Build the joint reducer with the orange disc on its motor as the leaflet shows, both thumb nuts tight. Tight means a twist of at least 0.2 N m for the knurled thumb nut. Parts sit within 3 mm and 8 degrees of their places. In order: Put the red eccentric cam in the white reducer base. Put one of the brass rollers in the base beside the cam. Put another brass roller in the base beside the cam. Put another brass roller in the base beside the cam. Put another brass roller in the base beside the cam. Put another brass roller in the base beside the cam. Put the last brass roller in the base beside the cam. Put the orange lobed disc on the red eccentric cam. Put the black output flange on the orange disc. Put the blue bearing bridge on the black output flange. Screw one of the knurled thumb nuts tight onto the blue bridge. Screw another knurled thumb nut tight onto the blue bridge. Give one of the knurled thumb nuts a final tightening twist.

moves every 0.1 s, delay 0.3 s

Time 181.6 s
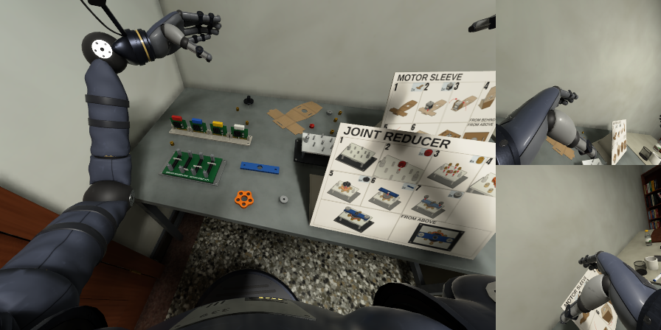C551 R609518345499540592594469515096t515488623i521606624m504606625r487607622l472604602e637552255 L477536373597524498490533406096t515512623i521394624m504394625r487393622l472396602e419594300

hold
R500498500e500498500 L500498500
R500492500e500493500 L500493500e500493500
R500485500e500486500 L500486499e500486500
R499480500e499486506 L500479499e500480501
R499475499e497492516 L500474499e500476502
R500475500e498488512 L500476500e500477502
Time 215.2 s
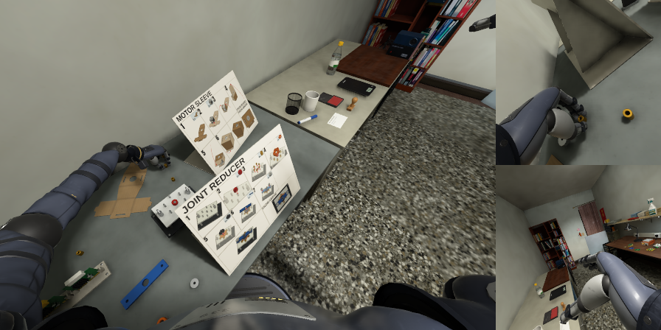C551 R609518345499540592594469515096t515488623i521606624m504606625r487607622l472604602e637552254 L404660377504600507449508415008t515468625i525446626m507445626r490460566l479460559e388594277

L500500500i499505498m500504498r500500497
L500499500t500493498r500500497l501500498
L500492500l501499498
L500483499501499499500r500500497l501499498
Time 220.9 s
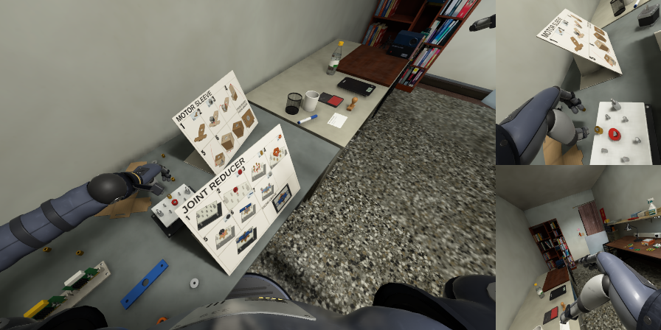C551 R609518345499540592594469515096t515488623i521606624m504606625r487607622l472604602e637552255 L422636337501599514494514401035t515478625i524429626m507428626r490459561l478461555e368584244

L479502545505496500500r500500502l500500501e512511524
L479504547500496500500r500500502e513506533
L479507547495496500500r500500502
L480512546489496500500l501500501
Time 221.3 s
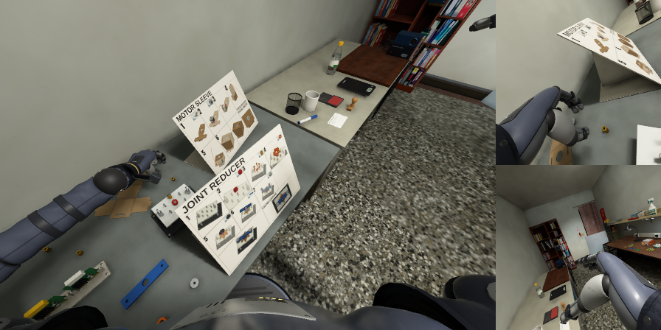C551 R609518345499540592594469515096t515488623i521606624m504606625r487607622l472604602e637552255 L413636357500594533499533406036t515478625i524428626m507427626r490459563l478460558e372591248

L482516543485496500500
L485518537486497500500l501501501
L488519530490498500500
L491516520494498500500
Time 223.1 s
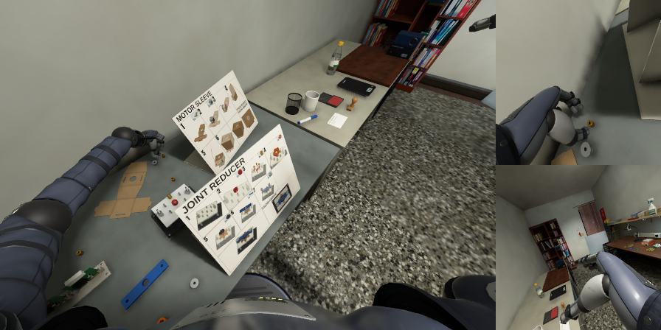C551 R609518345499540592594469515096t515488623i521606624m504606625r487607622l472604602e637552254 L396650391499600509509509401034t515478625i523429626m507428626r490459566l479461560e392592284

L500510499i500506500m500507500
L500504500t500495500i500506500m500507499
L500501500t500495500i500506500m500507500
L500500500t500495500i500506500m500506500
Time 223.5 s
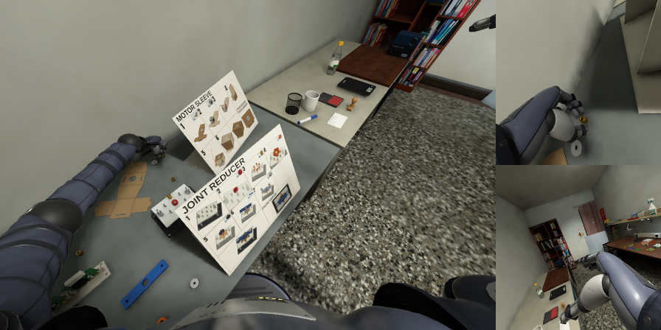C551 R609518345499540592594469515096t515488623i521606624m504606625r487607622l472604602e637552254 L397659391499600508509508401016t515470625i523438626m507438626r490459566l479461560e395594285

Lt499500500i500507500m499501500
Lt500496498i500503498m499503498
Lt500491497i499504498m499504497r500500498l500499498
Lt501487496i499503497m500505497r500500497l500500497
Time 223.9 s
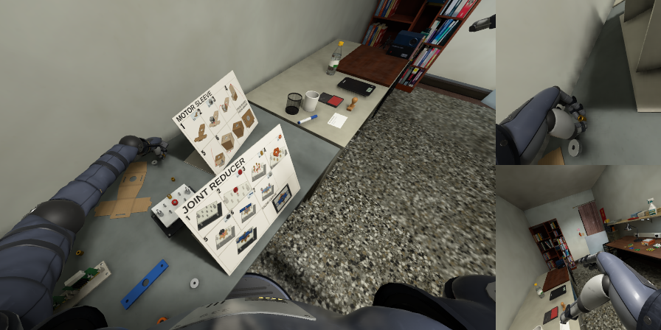C551 R609518345499540592594469515096t515488623i521606624m504606625r487607622l472604602e637552254 L397660391499600508509508401008t516467625i524443626m507444626r490459566l479461560e396595285

Lt501490497m500504498l501500497
Lr500500497l501500497
Lt501492498r500500497
L500498500l500500498
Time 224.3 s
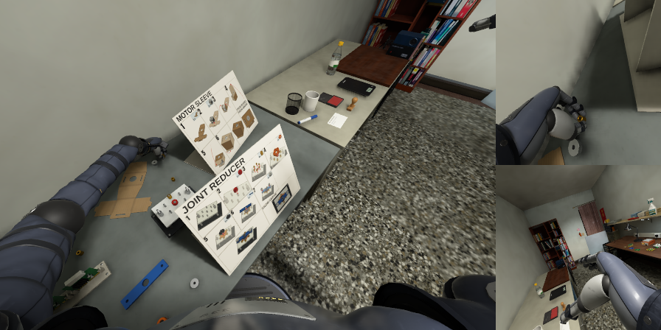C551 R609518345499540592594469515096t515488623i521606624m504606625r487607622l472604602e637552254 L397660391499600508509508401006t515466624i524445626m506445625r490459564l479461558e396595285

L500491500r500500497l500500498
L501482498501501500500
L507475488505502500500r500499497l500499498
L514472475509504501500
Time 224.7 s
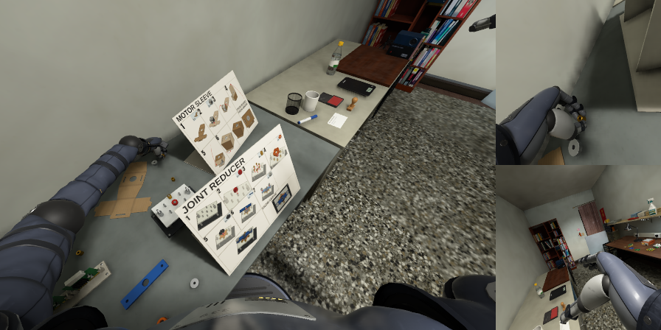C551 R609518345499540592594469515096t515488623i521606624m504606625r487607622l472604602e637552254 L397659391499600508509508401006t515465624i524445625m506444625r491460561l479461555e395595285

L519472467513505501500
L522473464515506500500t501490497i499504499m500505498r499499499l500499499
L524474461513508500500t501489497i498505499m500506498r499499499l500499499e474495458
L526475460508509500500t501488496m500506497
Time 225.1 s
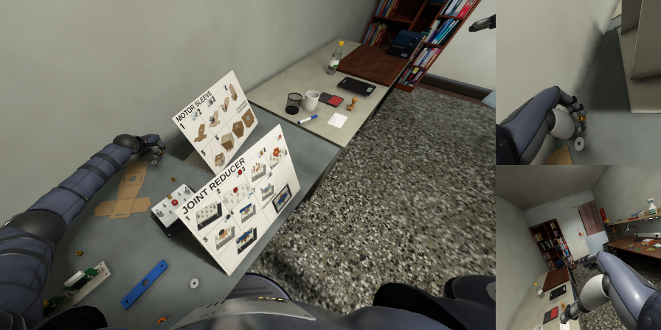C551 R609518345499540591594469515096t515488623i521606624m504606625r487607622l472604602e637552254 L400649386498599516506516401006t515465624i524445625m506444625r491459558l479460553e387594276

L527479458502509500500i498506498r500499499l500499499
L528484457498509501500
L528490457494509501500r500499499
L529495457490509502500
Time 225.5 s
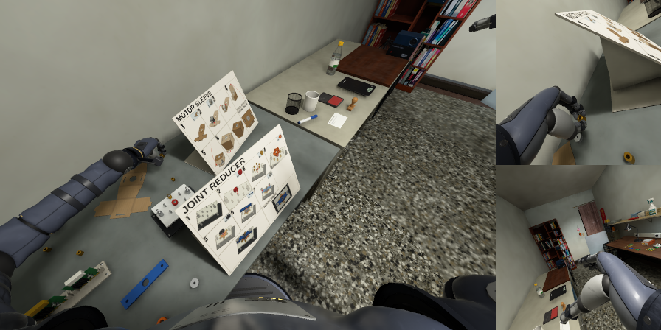C551 R609518345499540592594469515096t515488623i521606624m504606625r487607622l472604602e637552255 L410637370500594534495534406005t515465624i523445626m507444626r490458557l478459552e376593258

L529499458486509503500
L528502460484508503500
L525507463486506503500
L521513468490505503500
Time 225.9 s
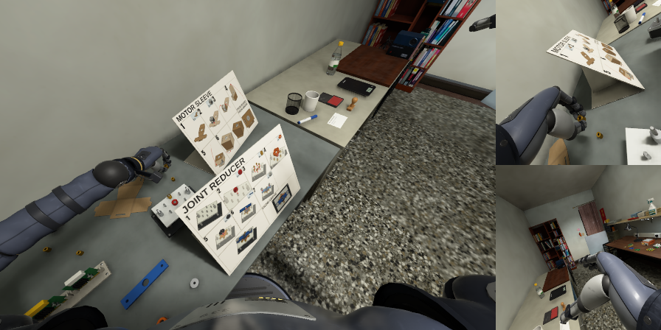C551 R609518345499540592594469515096t515488623i521606624m504606625r487607622l472604602e637552255 L423632351502596527482527405005t515465624i523445626m507444625r490457556l478458551e370586250

L513516481494503502500
L505516493t501490497i499504498m499505498
L501510499499501500500t500492497
Lt500492498
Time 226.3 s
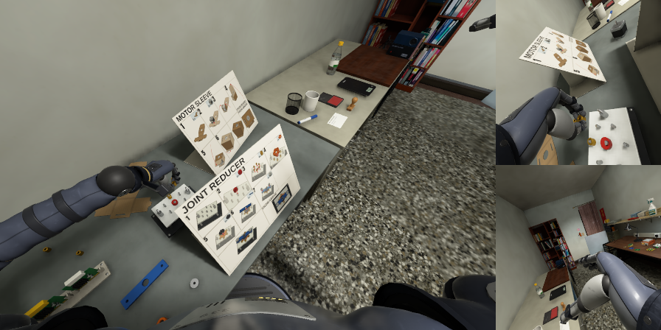C551 R609518345499540592594469515096t515488623i521606624m504606625r487607622l472604602e637552255 L434635334499600508472507404005t515465624i523445626m507444625r490457556l478458551e370585251

hold
Li500504499
hold
hold
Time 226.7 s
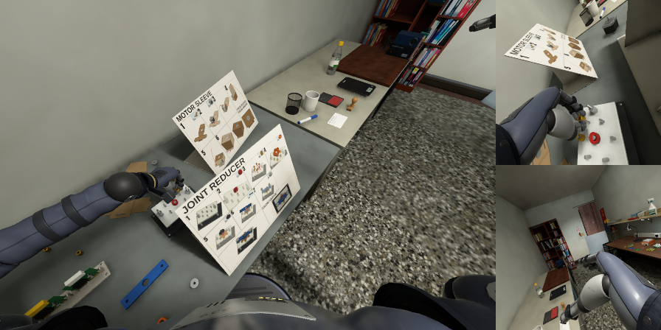C551 R609518345499540592594469515096t515488623i521606624m504606625r487607622l472604602e637552255 L435640333498600506470505405005t515465624i523445625m506444625r490457556l478458551e371587250

hold
L500501499
L500502499500500501500
L500503499500500502500
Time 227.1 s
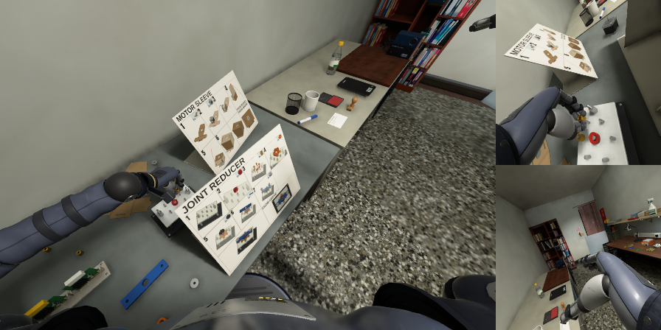C551 R609518345499540592594469515096t515488623i521606624m504606625r487607622l472604602e637552255 L435640333498600505470505405005t515465624i524445625m506444625r490457556l478458551e370587251

L500504499
L500505499
L500505500
L500505500
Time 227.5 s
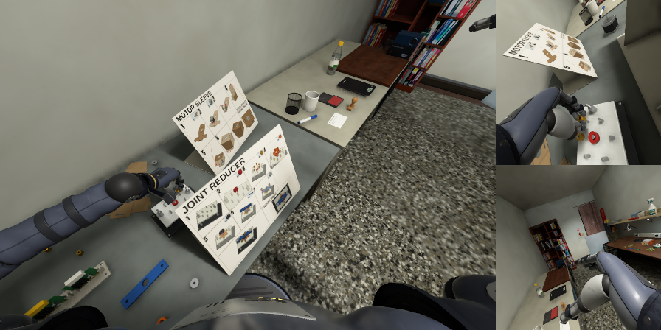C551 R609518345499540592594469515096t515488623i521606624m504606625r487607622l472604602e637552255 L435640332497600505470504405005t515465624i524445625m506444625r490457556l478458551e371588251

L500504500
L500504500
L500505500
L500505500
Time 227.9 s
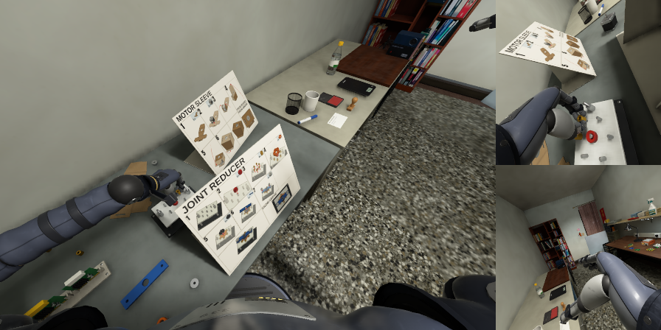C551 R609518345499540592594469515096t515488623i521606624m504606625r487607622l472604602e637552255 L435643332496600505470504405005t515465624i524445625m506444625r490457556l478458551e371588250

L500504500
L500503500
hold
hold
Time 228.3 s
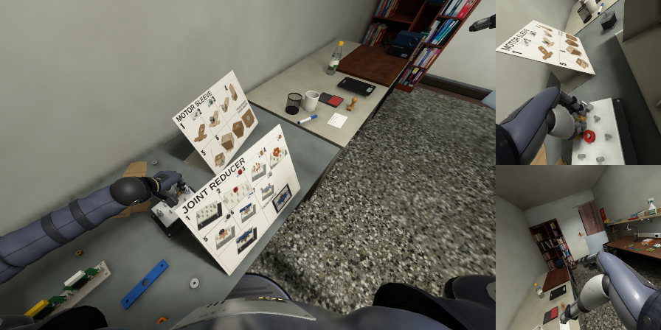C551 R609518345499540592594469515096t515488623i521606624m504606625r487607622l472604602e637552255 L435645332496600505470504405005t515465624i524445625m506444625r490457556l478458551e372589250

hold
L500501500t500496499i499502499m500502499
Lt500499500i500501500m500501500
Lt500502500i500498500m500498500
L500498500t500503500i500497500m500497500
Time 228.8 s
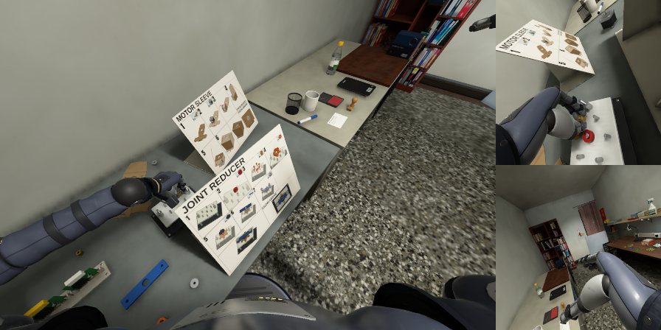C551 R609518345499540592594469515096t515488623i521606624m504606625r487607622l472604602e637552255 L435646332496600505470504405005t515465624i524445625m506444625r490457556l478458551e372590250

L500492500t500504500i500496500m500496500
L499484501t500507500i500490500m500491500r500501502l500501501
L496479505500501500500t500511500i500485500m500486500r500503503l500500503
L491478513500503499500t500508500i500488500r500502506l500501503
